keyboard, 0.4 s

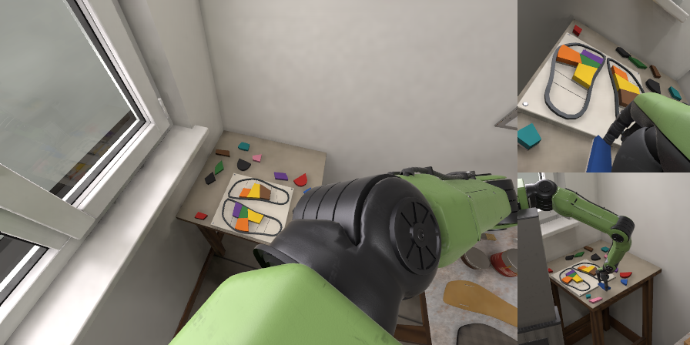R 179 771 310, 0 100 0, -84 0 54, 46, tips 15 3 124, 15 84 125, 6 43 70, -10 40 63. Base. Head -49 55. Camera 832, 0 82 57, 100 0 0

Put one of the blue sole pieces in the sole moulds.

> a5 r4 w5 k1 e2 x3
